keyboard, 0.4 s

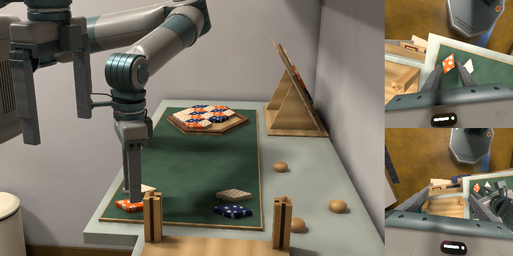R -216 237 722, 0 100 0, 37 0 93, 128. L -128 447 900, 0 100 0, -30 0 95, 52. Base. Camera 500, 0 32 95, 100 0 0

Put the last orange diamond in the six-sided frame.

L> a1 f17
